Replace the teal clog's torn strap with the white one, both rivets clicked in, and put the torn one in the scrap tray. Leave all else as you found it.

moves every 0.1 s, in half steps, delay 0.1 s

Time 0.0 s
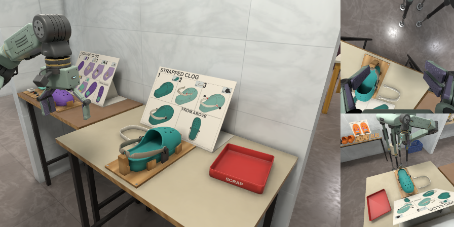C523 R421570410500600500404500529120e348543452

hold
R500496500
R500482500e500482500
R500466500e500464500
R500454500e500456500
R500450500e502456499
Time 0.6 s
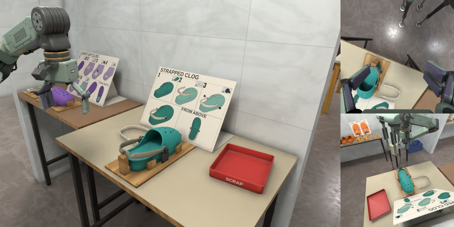C523 R421564410500600500404500529120e348538452

R500452500e502456499
R500456500e500458500
R500458500e500458500
R500462500e500460500
R500468500e498462501
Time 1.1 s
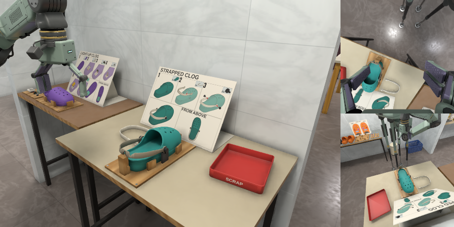C523 R421552410500600500404500529120e348527452

R500480500e497472503
hold
hold
hold
hold
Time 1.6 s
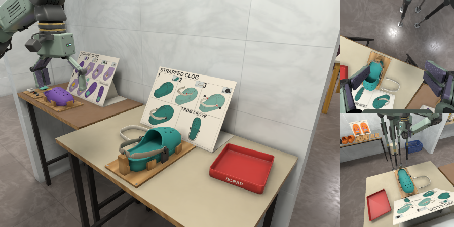C523 R421548410500600500404500529120e348521452

hold
B500499500
B498495500
B496490500
B494485500
B492480500
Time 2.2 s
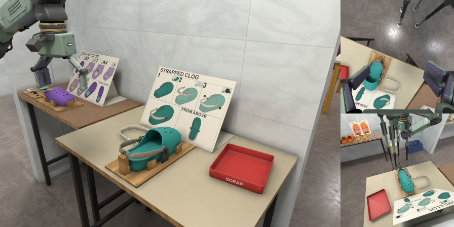C523 R423548408500600500404500529120e351521449

B490475500
B488471500
B487467500
B486464500
B484462500
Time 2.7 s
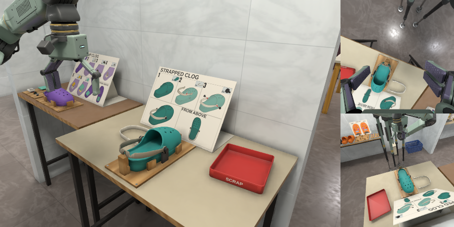C523 R436548398500600500404500529120e365521438

B483460500
B483459500
B483457500
B484458500
B483458500
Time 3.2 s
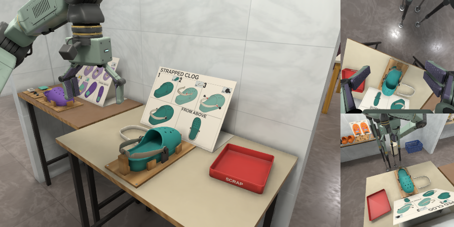C523 R453548384500600500404500529120e380521426

B484461500
B485462500
B486464500
B487467500
B488471500
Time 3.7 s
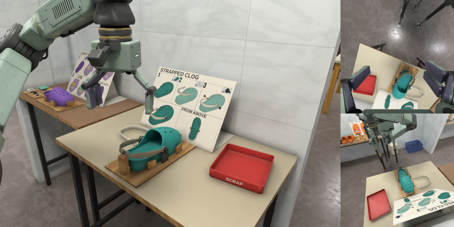C523 R471548370500600500404500529120e398521412

B490476500
B492480500
B494485500
B496490500
B498495500
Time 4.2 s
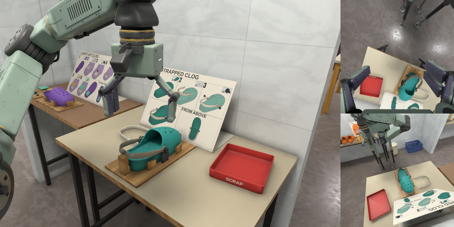C523 R482548361500600500404500529120e410521403

hold
hold
hold
hold
R493512522499496496460
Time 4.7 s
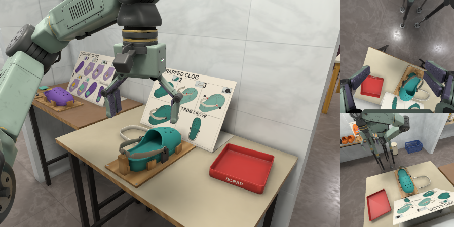C523 R483548361500600500404500529120e410521402

R486526549495490491460
R478538576490480482460
R475546590486472475460
R471552601482466473460e375580502
R471554604479466473460e375576486
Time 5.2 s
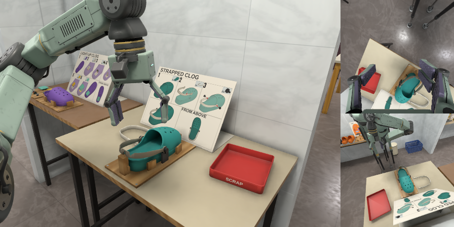C523 R478557378516598492402517511092e387539407

R472552603476466475460e399592487
R472554603472468477460e423604487
R470558607469468476462e435606482
R472556606466468479500
R472554603464472483500
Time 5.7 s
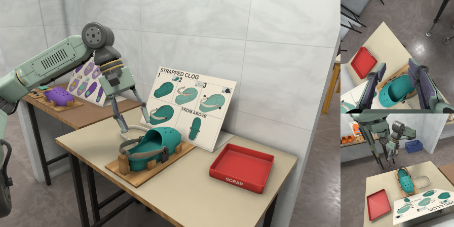C523 R470573407543587476411537473046e366566403

R474554602461474486500
R474556602457474487500
R473558604456476488500
R475558606452478491500
R476558605451480492500
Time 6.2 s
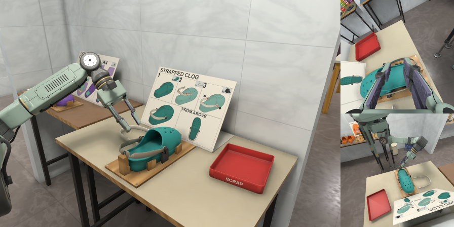C523 R463586433560569459425532442031e366581401

R480558593454486495500
R485554587455488497500
R491550576462490498500
R500544555473494499500
R511532528486498502500
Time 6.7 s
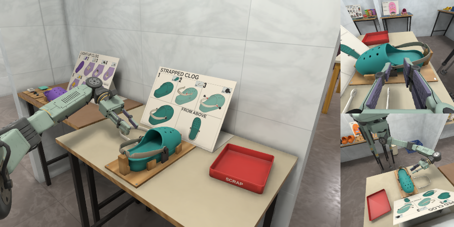C523 R458602458570544443435505424031e384586408

R518520506496500501500
R514508498
hold
hold
hold
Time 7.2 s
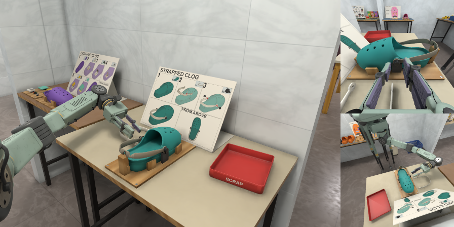C523 R460608461570540441436500423031e392587411

hold
R509502492
R520506486
R523510483
R520508486
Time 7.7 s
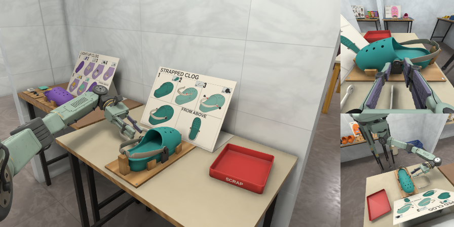C523 R463608459570540441436500423031e390589410

R514506488500498500500
R509506492500498500492
R505504496
hold
R502500499500500500475
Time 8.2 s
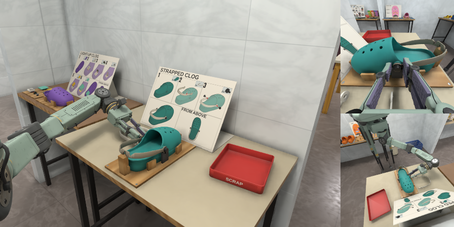C523 R465610457571540442436500423025e389591409

hold
hold
hold
hold
hold
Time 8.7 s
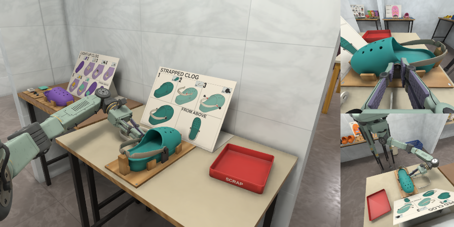C523 R466610457571540442436500423016e389591409

hold
hold
R492500507
R483500514
R479500518
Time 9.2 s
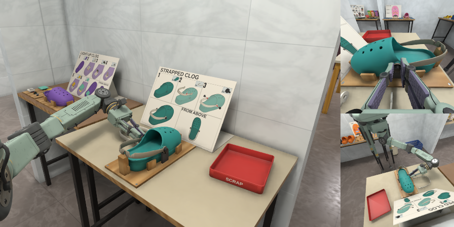C523 R465610458571540441436500423016e390590409

R476498518
R479500513501502502500
R481502511504500505500
R475508505510500512500
R467512499515500521500
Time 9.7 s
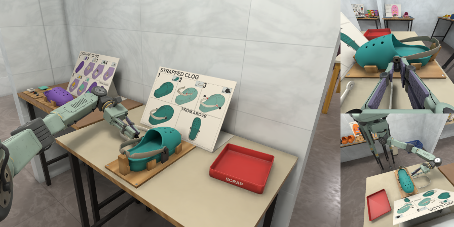C523 R459610461570541442436500423016e391588410

R465514493522500529500
R464518489530500535500
R464518486530500535500
R464518486526500533500
R470518489517500523500
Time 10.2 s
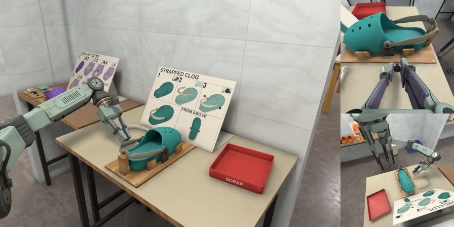C523 R449615459553573457436500423016e374582406

R479518491508502509500
R489512496503502503500
hold
R500500500
hold
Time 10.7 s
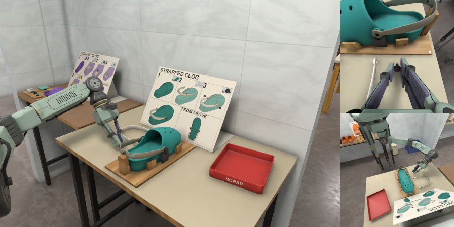C523 R445618458547579461436500423016e372582404

R500502500500500500509
R500512500501498502500
R500520500
R500520500501500502500
R500512500
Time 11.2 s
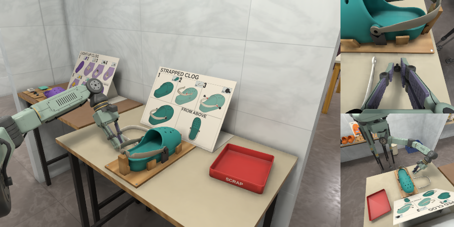C523 R445621458546580462436500423017e371583404

R500506500
hold
hold
R500502500500500500510
R500502500500500500505
hold
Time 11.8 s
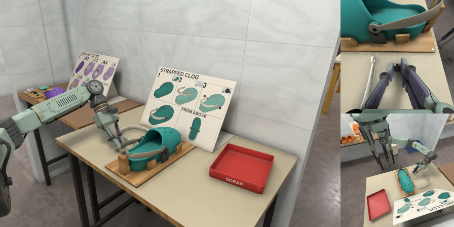C523 R445622458546580462436500423019e372584404

hold
hold
hold
hold
R490482506500500500510
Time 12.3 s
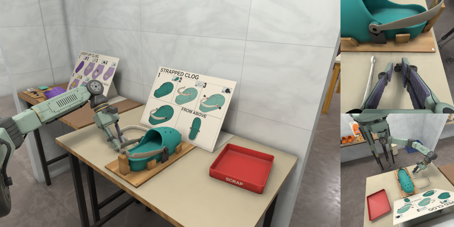C523 R445622458546580462436500423021e372584404

R480460514500496503500
R488444513502482511500
R501438504504468523500e480444496
R511436498507452533500e474432491
R518440493510442536500
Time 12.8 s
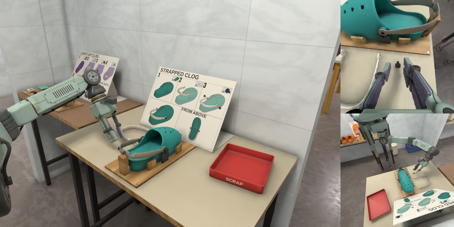C523 R443609460541586472451495413032e368571403

R525448486512438532500
R537450482513434528500
R541458478515434524500
R544466475518434521500
R549470474518432518500
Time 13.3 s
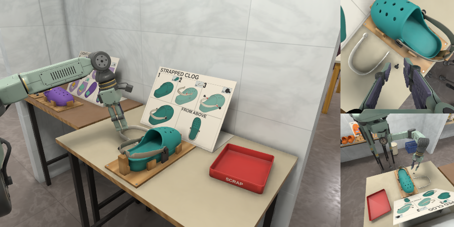C523 R451597456525597501504500400032e366555401

R552474471520430514500
R555478469523430512500
R553484470523432509500e565460518
R555486469526432506500e576478524
R556492467528432505500e588494530
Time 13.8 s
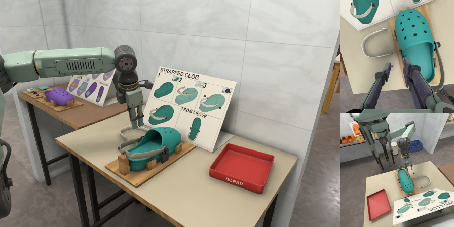C523 R465590448501596530561523425032e379537403

R556494467531434502500e600490525
R556496467533434501500e608478515
R556498467536436498500e617478508
R559504465538436499500e626482500
R559510465540438497500e631484490
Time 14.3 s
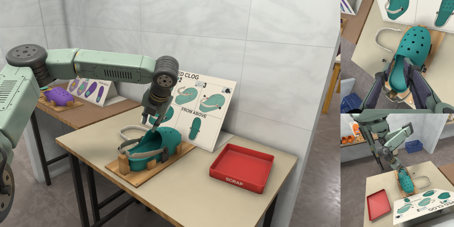C523 R482589438471581550592539491032e414532408

R556512467544442496500
R555518466547444497500
R555530466549446495500e633508465
R549538471551450495500e632494445
R540542476554454496500e625500437
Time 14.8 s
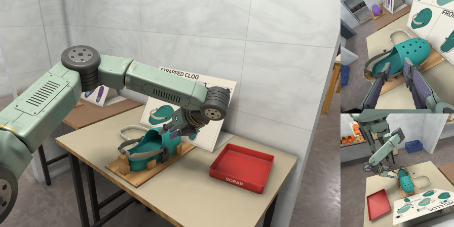C523 R497595429443558558580526553032e450532399

R525546486549464495500e597518451
R513548497539476496500e568526466
R498542504523486496500e537524484
R491530508509494498500
R492514507
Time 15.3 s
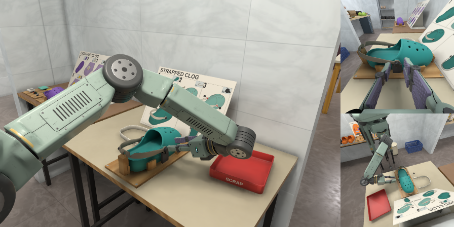C523 R502605427429540558564501577032e466537391

R497506503
hold
hold
R490504506
R480510514502502499500
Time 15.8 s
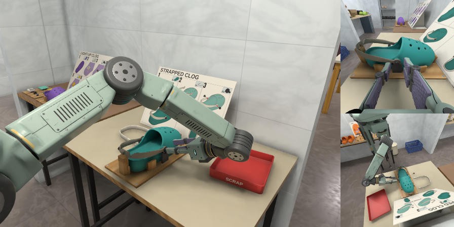C523 R500608428429540558564500577032e465538392

R477510517
R480508514
R486508512
R491506508500500500491
R494504505
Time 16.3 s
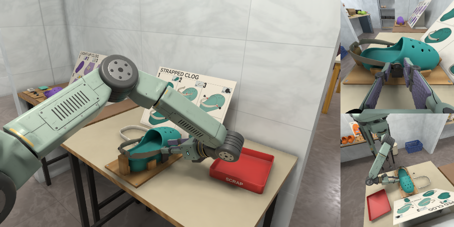C523 R496610432430540559564499577032e462537394

hold
hold
R500502500500500500478
hold
R500500500
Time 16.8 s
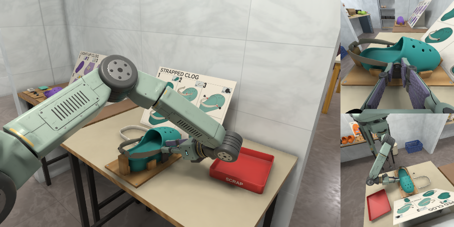C523 R495610432430540559564499577017e462538395

hold
hold
hold
hold
hold
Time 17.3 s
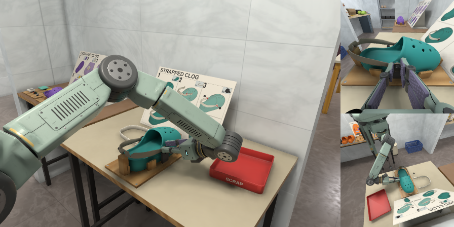C523 R495610432430540559564499577016e462537395

R508500493
R517500486
R520500483
R523498480
R518500484499500498500
R515504484496500495500
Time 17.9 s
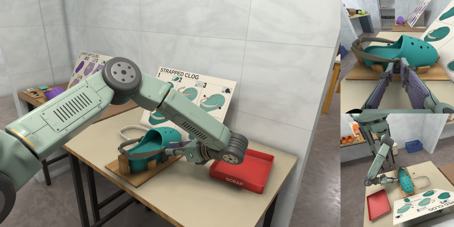C523 R500610428430540559564500577016e465539393

R514506483490500488500
R513510481483500480500
R508514482475500471500
R507518481470500465500
R506518479469500464500
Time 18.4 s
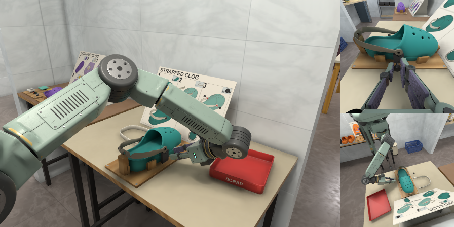C523 R503613424439560552565500576016e458535397

R506518476473500468500
R506520479480500477500
R504522486490500488500
R502514493496498495500
R499504498499498498500
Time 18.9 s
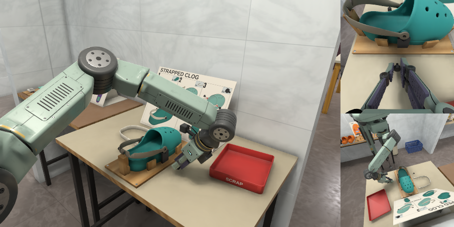C523 R504618418454580539565500576016e449534401

hold
hold
R502510499501500502509
R504520499503502503500
R504518499
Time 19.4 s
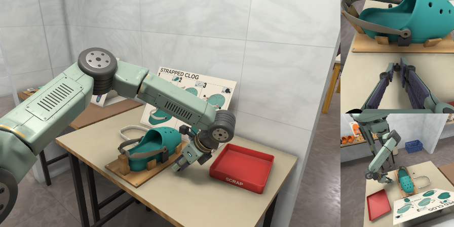C523 R504620418454580539564500577017e450535401

R502512499501500502500
hold
R500504500
hold
hold
R500504500498500501510
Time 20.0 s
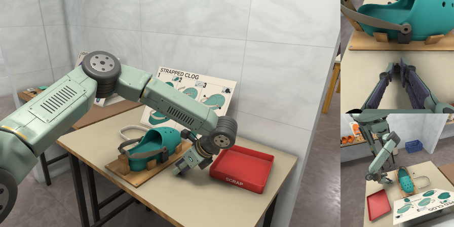C523 R505622418453579540564499577017e451536401

R500504500498500501505
hold
hold
hold
hold
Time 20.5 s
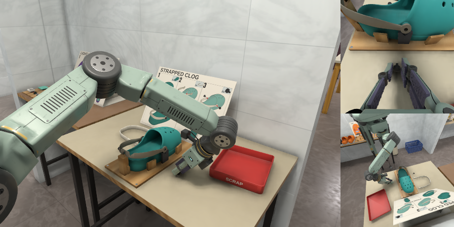C523 R505622418453579540564500577021e451536401

R511486491500500500510
R517464483499500498506
R501442483490500495500
R472432489482498489500
R438428501472496482500e383470532
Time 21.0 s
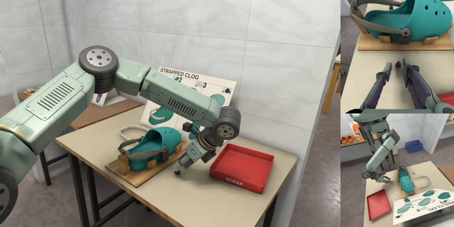C523 R506613415455582536564502577028e450533400

R411432510465496477500e343504547
R395436519461494476500e326510536
R391442520461494476500e333506514
R389450518462494477500e344508499
R395464516465496480500e363520491
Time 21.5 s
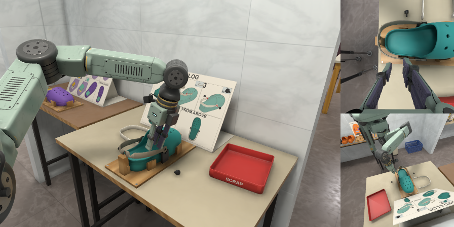C523 R481595418474597505563512577028e410530407

R407480514470496484500
R424498510477496485500
R453514503486498493500
R476524500
R493518498
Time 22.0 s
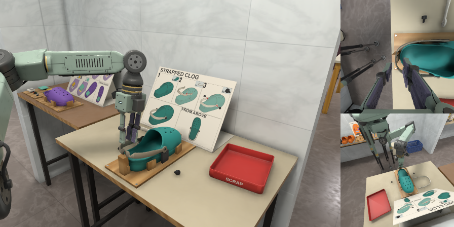C523 R461594421487598485563520575028e382536404

hold
R500500500
hold
R500502500
R496516498
R492530497
R490534495499502498500
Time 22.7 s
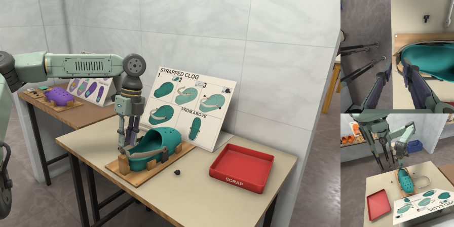C523 R460596420486598485563521575028e382537404

R495530494
R496524495500500500500
R497516497
hold
hold
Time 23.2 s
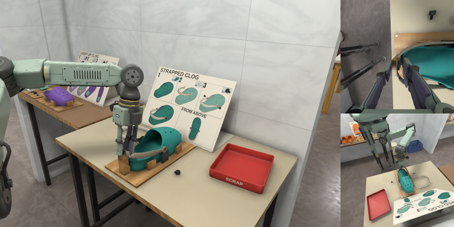C523 R459604419487598484563521575028e380540405

R500500500500500500472
hold
hold
hold
hold
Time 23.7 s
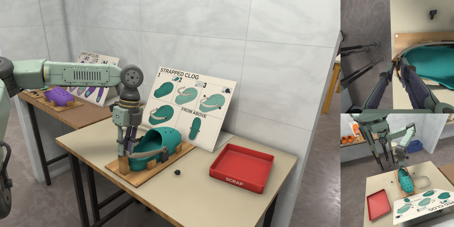C523 R459604419487598484563521575009e380540405

hold
hold
hold
hold
hold
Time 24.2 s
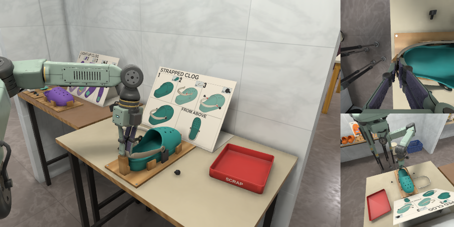C523 R459604419487598485563520575006e380540404

R504478505
R505454506
R503442497
R504438483502498499500
R520428456503496497500e505466488
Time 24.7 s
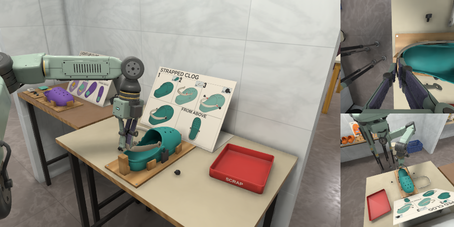C523 R459594419487598485563520575005e380534403

R542426435506496498500
R579440435507496496500
R609462449506494495500e589492524
R626482466505494496500e608512534
R631498477506494495500e616504522
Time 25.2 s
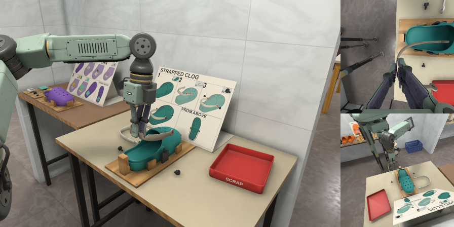C523 R479579404491599490560514579004e399529405

R632508485508494493500e617500510
R634518491508494493500
R635528500506494495500
R633536507506494495500
R628548514506494492500
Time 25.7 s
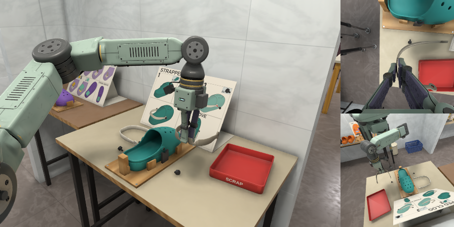C523 R512582401494600494557509582004e426529406

R620558521506494492500
R610568530508494493500
R603578538508494493500
R582578540506496495500
R561572537505496496500
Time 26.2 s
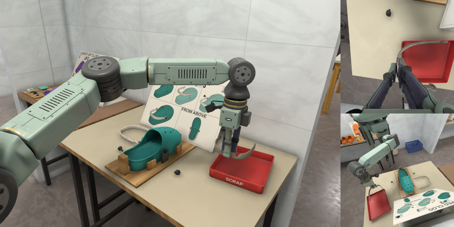C523 R546600408498600498552502586004e459544399

R539558530
R521540521
R508520512503500497500
R501506504
hold
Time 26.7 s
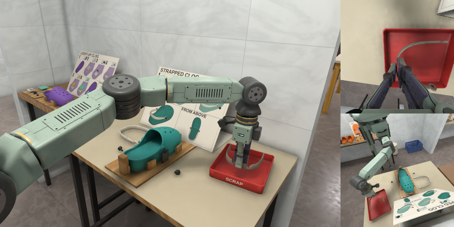C523 R554611413500600501550499586004e465549397

hold
hold
hold
R500520500
R500540500
R500546500
